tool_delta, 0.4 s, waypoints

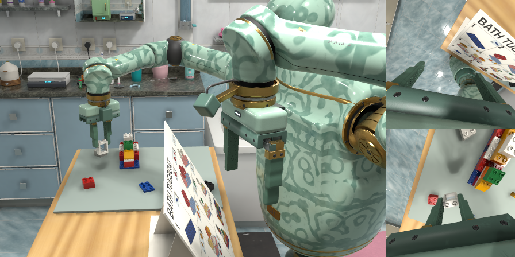R -273 500 1222, -1 100 0, 73 1 68, 31. L 87 305 601, 1 100 0, -39 0 92, 110. Base. Camera 619, 0 35 94, 100 0 0

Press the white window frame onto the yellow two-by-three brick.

R544603484498501553489 L500500500500500500500 B500500500
